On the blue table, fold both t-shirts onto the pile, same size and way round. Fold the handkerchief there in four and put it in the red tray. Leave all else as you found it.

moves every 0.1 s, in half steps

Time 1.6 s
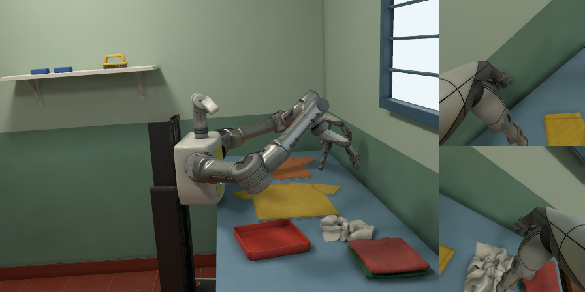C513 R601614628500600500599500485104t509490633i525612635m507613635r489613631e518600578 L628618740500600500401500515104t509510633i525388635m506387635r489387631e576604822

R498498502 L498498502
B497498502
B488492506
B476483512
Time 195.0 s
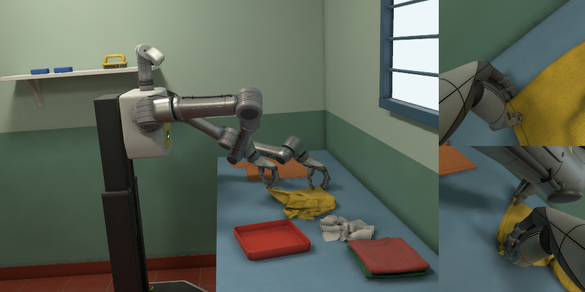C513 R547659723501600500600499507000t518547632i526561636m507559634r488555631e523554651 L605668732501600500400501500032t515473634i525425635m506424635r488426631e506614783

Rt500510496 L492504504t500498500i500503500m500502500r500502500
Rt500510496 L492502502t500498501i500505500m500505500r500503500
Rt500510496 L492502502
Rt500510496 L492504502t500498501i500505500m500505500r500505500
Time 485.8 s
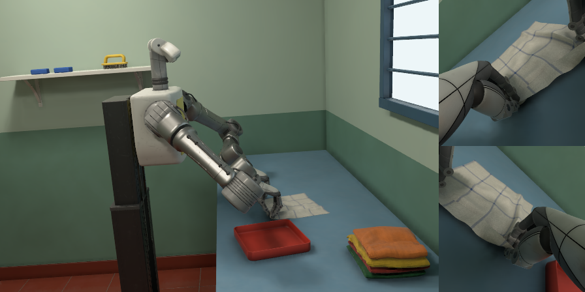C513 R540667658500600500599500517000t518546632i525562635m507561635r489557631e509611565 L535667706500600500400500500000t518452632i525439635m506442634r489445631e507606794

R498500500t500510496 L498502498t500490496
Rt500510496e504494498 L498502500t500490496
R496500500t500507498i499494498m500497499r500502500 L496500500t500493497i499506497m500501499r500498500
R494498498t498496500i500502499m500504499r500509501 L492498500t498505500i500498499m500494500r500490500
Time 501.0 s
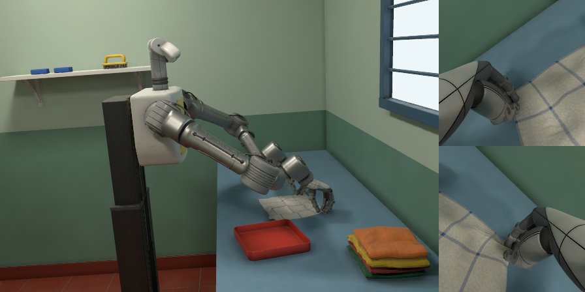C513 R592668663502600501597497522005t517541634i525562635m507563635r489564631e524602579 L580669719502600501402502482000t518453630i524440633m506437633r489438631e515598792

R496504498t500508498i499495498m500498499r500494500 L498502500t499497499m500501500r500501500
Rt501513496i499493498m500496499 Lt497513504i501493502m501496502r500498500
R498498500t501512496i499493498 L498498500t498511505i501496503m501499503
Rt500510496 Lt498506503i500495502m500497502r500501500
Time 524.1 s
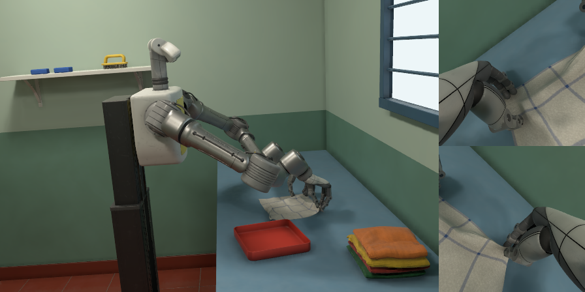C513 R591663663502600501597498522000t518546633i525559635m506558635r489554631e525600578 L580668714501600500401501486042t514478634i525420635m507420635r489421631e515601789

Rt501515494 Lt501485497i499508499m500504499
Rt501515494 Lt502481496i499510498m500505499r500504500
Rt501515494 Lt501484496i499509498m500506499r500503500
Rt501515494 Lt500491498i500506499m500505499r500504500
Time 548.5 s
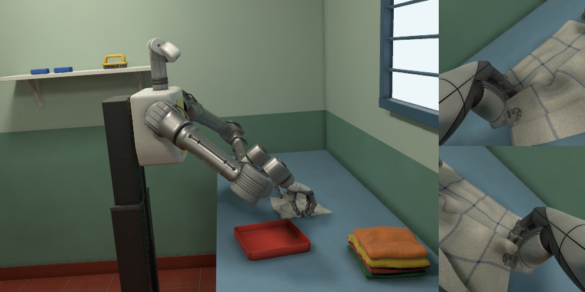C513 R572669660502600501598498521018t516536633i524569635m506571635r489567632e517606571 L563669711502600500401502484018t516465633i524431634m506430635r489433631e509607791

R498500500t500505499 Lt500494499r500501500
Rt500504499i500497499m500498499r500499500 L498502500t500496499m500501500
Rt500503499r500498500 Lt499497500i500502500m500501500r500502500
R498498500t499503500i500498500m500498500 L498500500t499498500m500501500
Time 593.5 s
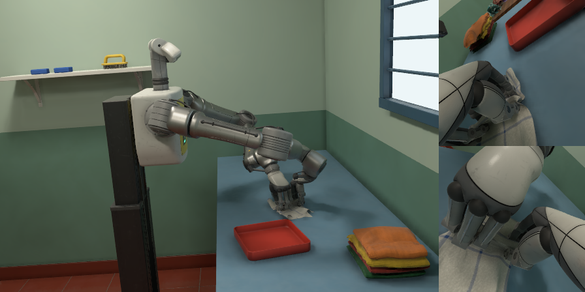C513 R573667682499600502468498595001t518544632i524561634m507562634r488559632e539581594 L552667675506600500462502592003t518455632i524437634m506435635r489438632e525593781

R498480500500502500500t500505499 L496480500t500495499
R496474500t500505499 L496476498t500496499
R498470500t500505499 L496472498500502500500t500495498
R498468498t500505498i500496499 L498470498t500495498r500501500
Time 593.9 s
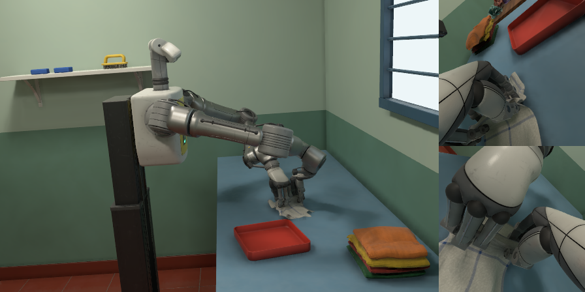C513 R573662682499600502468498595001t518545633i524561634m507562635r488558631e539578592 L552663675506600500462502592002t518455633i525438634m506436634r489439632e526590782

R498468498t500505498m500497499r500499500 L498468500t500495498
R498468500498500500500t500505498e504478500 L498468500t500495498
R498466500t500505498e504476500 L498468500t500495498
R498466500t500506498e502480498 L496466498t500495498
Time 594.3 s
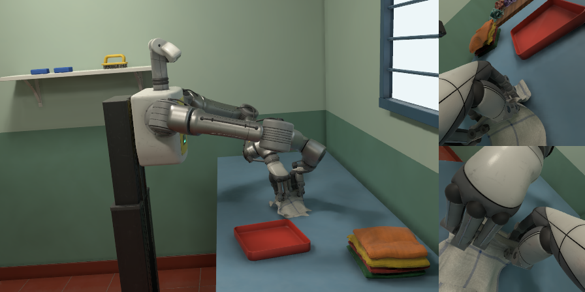C513 R573656682500600501468499595001t518544632i525561635m507562635r488557631e540573591 L552656675506600500462502593002t518455632i525438634m506436634r489440632e527585783

R498468500t500506498e500484496 L496468498t500495498
R498468500500502500500t500506498e502484498 L498468498t500495498
R498468500t500506498e502484498 L498468500500502500500t500495498
R498466500500502500500t500506498e502482498 L498466500t500495499
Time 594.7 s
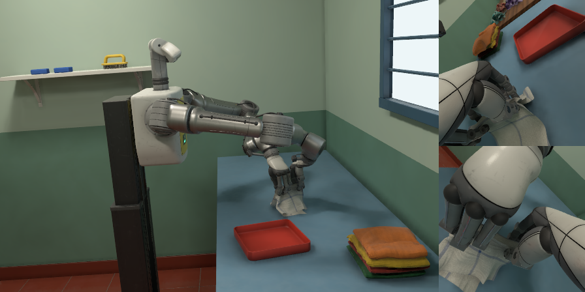C513 R573649682500600501469499595000t518545632i525561635m507562635r488557631e540568590 L552650675506600500463502593002t518455632i525438634m506436634r489440632e528580784

R498466498500502500500t500506498 L496466500500502500500t500495499
R498468498t500506498 L496468500500504500500t500495498
R500468498500502500500t500506498 L498468500t500495498
R500468500500504500500t500506498 L498468500502502500500t500495498i499504499
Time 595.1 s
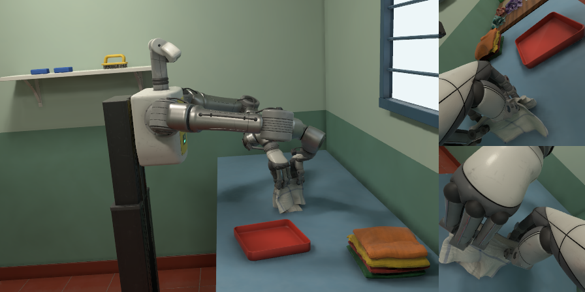C513 R573643682500600501471499596000t518545632i525561635m507562635r488557631e540564588 L552643675506600500465503594002t518455632i525438634m506436635r489440632e530574784

R498468500t500506498 L496468502502502500500t500495498
R498468498500502500500t500506498 L496470500500502500500t500495498
R498470498500502500500t500506498 L496472500500502500500t500495498
R498476498500502500500t500506498 L496476500500502500500t500495498
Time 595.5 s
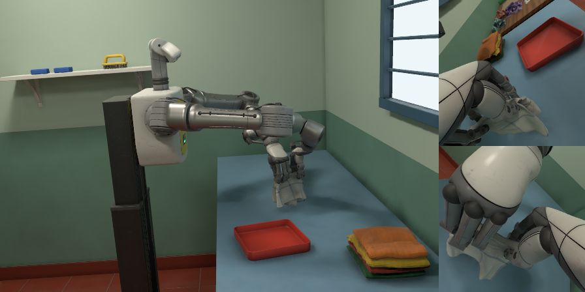C513 R573636682499600501473499596000t518545632i525561635m507562635r488557631e540560587 L552637675506600500466502594002t518455632i524438634m506437634r489439632e530569785

R498484498t500506498 L498482500500502500500t500495498e504478498
R498490498t500506498 L498488500t500495498e504478498
R498494500t500506498 Lt500495498e502490498
Rt500506498 Lt500495498
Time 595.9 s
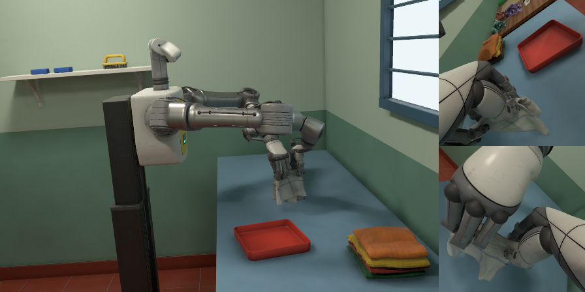C513 R574634682499600501473499596000t518545632i525561635m507562635r488557631e540559586 L552634675506600500467502594002t518455632i524438634m506437634r489440632e531565785

Rt500506498 Lt500495498
Rt500506498 Lt500495498
Rt500506498 Lt500495498
Rt500506498 Lt500494498
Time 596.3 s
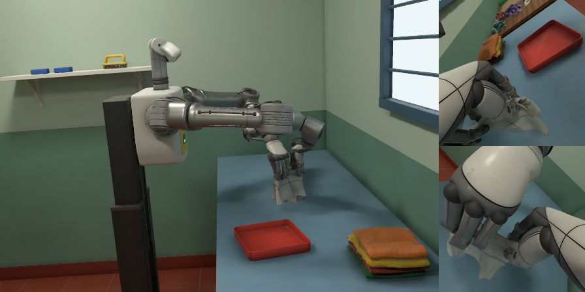C513 R573634682499600501473499596000t518545632i525561635m507562635r488557631e540559586 L552634675506600500467502594002t518455632i524438634m506437634r489440632e531566785

Rt500506498 L496498498t500494498
Rt500506498 Lt500495498
Rt500506498 Lt500495498
Rt500506498 Lt500495498
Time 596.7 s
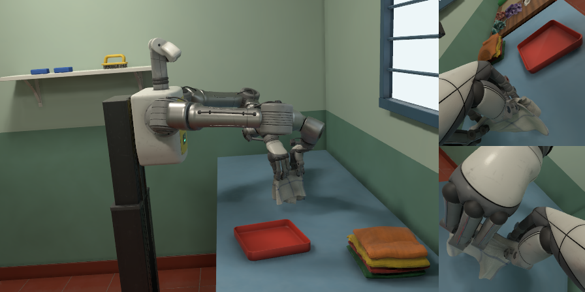C513 R573634682499600501473499596000t518545632i525561635m507562635r488557631e540559586 L552634675506600500467502594002t518455632i524438634m506437634r489439632e531566785

Rt500506498 Lt500494498
Rt500506498 Lt500494498
Rt500506498 Lt500494498
Rt500506498 Lt500495498
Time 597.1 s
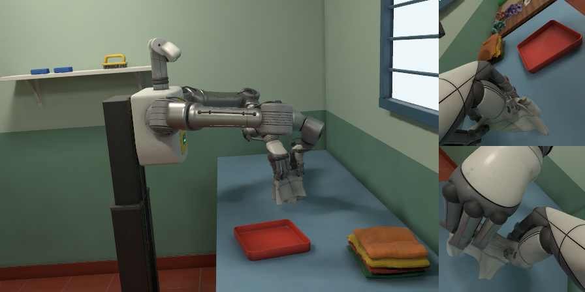C513 R573634682499600501473499596000t518545632i525561635m507562635r488557631e540559586 L552634675506600500467502594001t518455632i524438634m506437634r489439632e531566785

Rt500506498 Lt500495498
Rt500506498 Lt500495498
Rt500506498 Lt500494498 B499499500
Rt500506498 Lt500494498 B494492500
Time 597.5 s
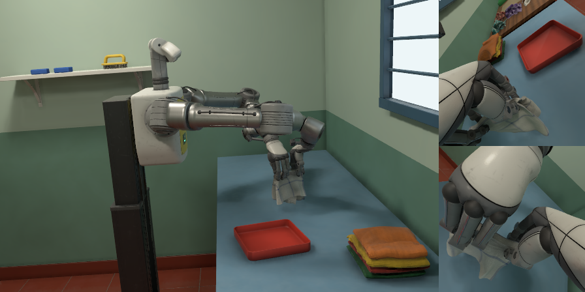C513 R573634682499600501473499596000t518545632i525561635m507562635r488557631e540559586 L552634675506600500467502594002t518455632i524438634m506437634r489439632e531566785

R498498498t500506498 Lt500494498 B486480500
Rt500506498 Lt500495498 B477468500
Rt500506498 Lt500495498 B471459500
Rt500506498 Lt500495498 B467453499
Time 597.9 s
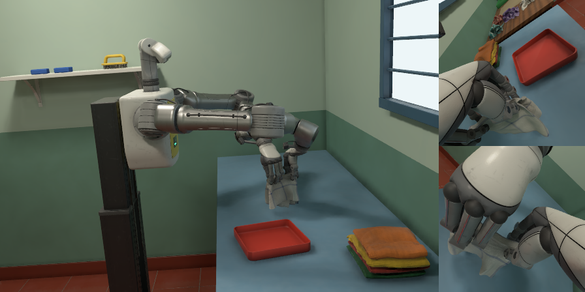C513 R563634667499600501473499596000t518545632i525561635m507562635r488557631e531558574 L541634660506600500467502594002t518455632i524438634m506437634r489439632e522566772

Rt500506498 Lt500494498 B465451499
Rt500506498 Lt500494498 B466453500
Rt500506498 Lt500494498 B469457500
R502500504500502500500t500506498 Lt500494498 B475465499
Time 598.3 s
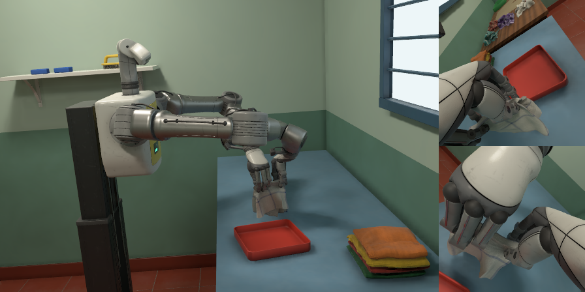C513 R549634647499600501473499596000t518545632i525561635m507562635r488557631e517559554 L527634641506600500467502594001t518455632i524438634m506437634r489439632e508566753

Rt500506498 Lt500495498 B483477499
R502500504500500500500t500506498 Lt500494498 B492489500
Rt500506498 Lt500494498
Rt500506498 Lt500494498
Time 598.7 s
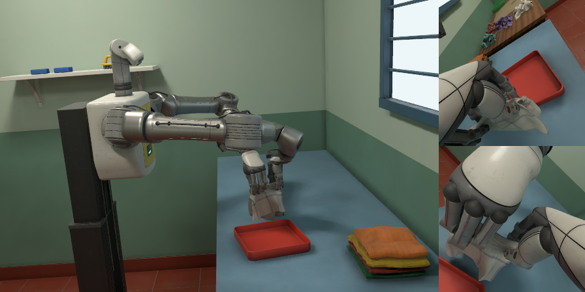C513 R546634643499600502474498597000t518545632i525561635m507562635r488557631e512559548 L524634637506600500467502594001t518455632i524438634m506437634r489439632e503566746

Rt500506498 Lt500495498
Rt500506498 Lt500495498
Rt500506498 Lt500495498
Rt500506498 Lt500494498
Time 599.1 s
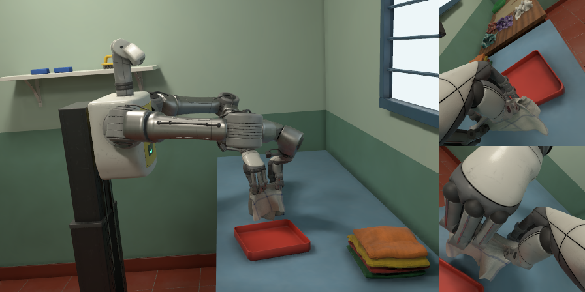C513 R546634643499600502474498597000t518545632i525561635m507562635r488557631e512559548 L524634636506600500467502594002t518455632i524438634m506437634r489439632e503566747

Rt500506498 Lt500494498
Rt500506498 Lt500494498
Rt500506498 Lt500494498
Rt500506498 Lt500495498
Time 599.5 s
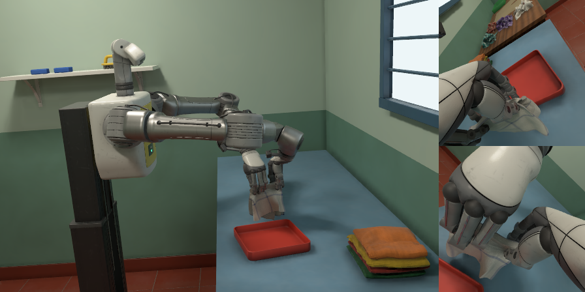C513 R546634644499600501474498597000t518545632i525561635m507562635r488557631e512559548 L524634637506600500467502594001t518455632i524438634m506437634r489439632e503566747

Rt500506498 Lt500495498
Rt500506498 Lt500494498
Rt500506498 Lt500494498
Rt500506498 Lt500494498
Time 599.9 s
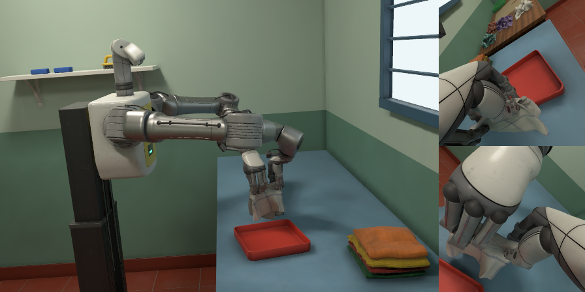C513 R546634643499600501474498597000t518545632i525561635m507562635r488557631e512559548 L524634637506600500467502594001t518455632i524438634m506437634r489439632e503566747

Rt500506498 Lt500494498
Rt500506498 Lt500495498
Rt500506498 Lt500495498
Rt500506498 Lt500494498
R494498500t500506498 L494500500t500494498
R490500499t500506498 L490500499t500494498
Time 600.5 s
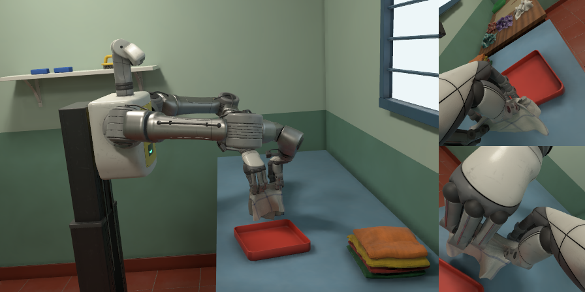C513 R546634643499600501474498597000t518545632i525561635m507562635r488557631e512559548 L524634637506600500467502594001t518455632i524438634m506437634r489439632e503566747

R482502499502502500500t500506498 L482502499502502500500t500495498
R474504498502504500500t500506498 L474502498502504500500t500495498
R470506496502504500500t500506498 L468504498502504500500t500495498
R468506496502504500500t500506498 L466506500502504502500t500494498
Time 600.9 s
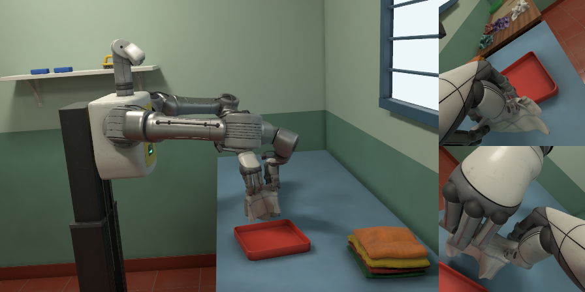C513 R541635643499600502476497597000t518545632i525561635m507562635r488557631e511559545 L520635637506600501469501595002t518455632i524438634m506437634r489439632e503567747

R470508496502506500500t500506498 L468510500502506502500t500494498
R474510494502506500500t500506498 L472510500502506500500t500494498
R480510493504506500500t500506498 L478510499502506500500t500495498
R485510491t500506498 L484510499502506502500t500495498
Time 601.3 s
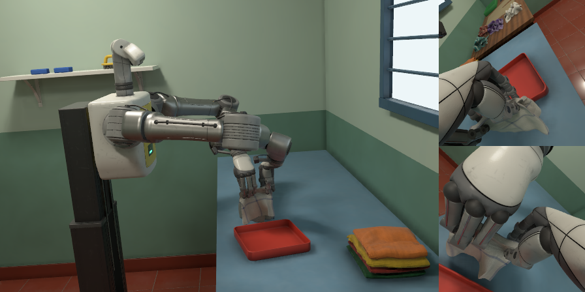C513 R536637642499600504480496598000t518545632i525561635m507562635r488557631e509559541 L514637637505600502473500596001t518455632i524438634m506437634r489439632e503569747

R491510489504504500500t500506498e495508490 L490510495504504502500t500495498
R495512484504502500500t500506498e495510490 L495512488506502500500t500494498
R499514478506500500500t500506498 L499512480506500500500t500494498
R500514474506500502500t500506498 L500512472506500500500t500494498
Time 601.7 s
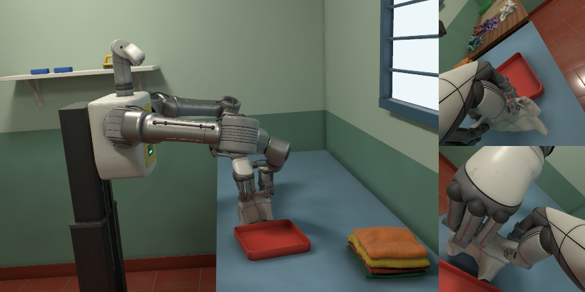C513 R535640639499600507481492598000t518545632i525561635m507562635r488557631e507561537 L513640635504600505475496597001t518455632i524438634m506437634r489439632e505570743

R502512472506500502500t500506498 L500512470506500500500t500495498
R500512472506500500500t500506498 L500512472506500500500t500495498
R502510474504500500500t500506498 L502510474504500500500t500495498
R502510474504500500500t500506498 L502508474504500500500t500494498
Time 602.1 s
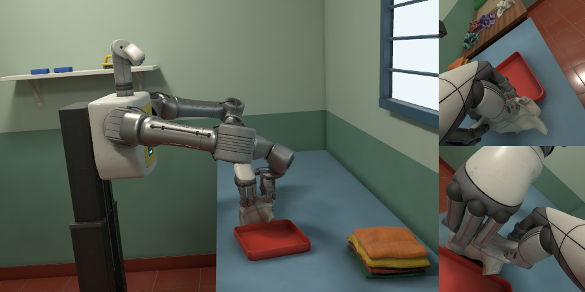C513 R536643633498599512482488598000t518545632i525561635m507562635r488557631e504565532 L514643629503599509475492597001t518455632i524438634m506437634r489439632e509571735

R504508474504500500500t500506498 L504510474504500500500t500494498
R504508474504500500500t500506498 L504510474504500500500t500495498
R503510476504500502500t500506498 L504508474t500495498
R503510476t500506498 L501508476502500500500t500495498
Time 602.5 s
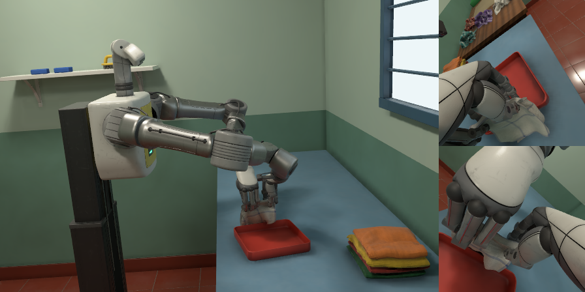C513 R537645628497599515482485597000t518545632i525561635m507562635r488557631e501569528 L515645623503599512475489596001t518455632i524438634m506437634r489440632e511572728

R503510476502500500500t500506498e492508492 L501510476t500495498e510500469
R503510476t500506498 L501510476t500495498e508502470
R503508476t500506498 L503508476500500500500t500495498
R503508476t500506498 L503508476t500495499
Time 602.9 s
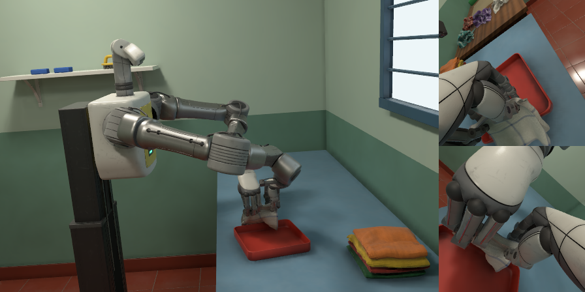C513 R538648622497599516482484597000t518545632i525561635m507562635r488557631e499570525 L516648618502599513475488596001t518455632i524438634m506437634r489439632e513573722

R503508482t500506498 L501506482t500495499
R500504492t500506498 L499502490t500495498
Rt500506498 L498500498t500494498
R498496502t500506498 Lt500495498
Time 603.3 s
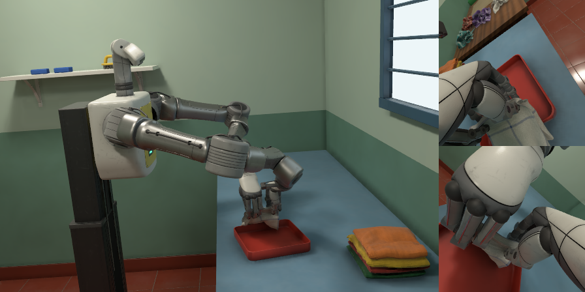C513 R539649620497599516482484597000t518545632i525561635m507562635r488557631e499571524 L517649615502599513475488596001t518455632i524438634m506437634r489439632e514574719

Rt500506498 Lt500495498
R498500498t500506498 L498500500t500495498
R501504488498500500500t500506498 L501504490t500495498
R503508480t500506498 L503508482t500495498
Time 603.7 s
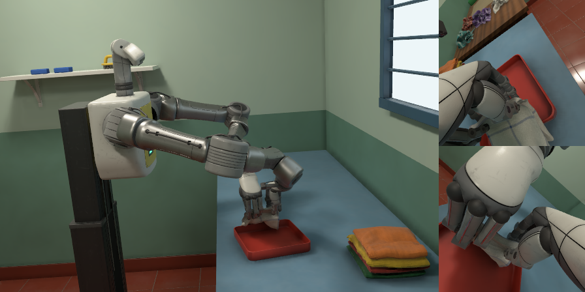C513 R539649619497599515482484597000t518545632i525561635m507562635r488557631e498571524 L517650614503599513475488596001t518455632i524438634m506437634r489440632e514575718

R503510478t500506498 L503510478t500495498
R503512478t500506498 L503510476t500495498
R503512478t500506498 L501510478t500495498
R503510478t500506498 L501510478t500495498
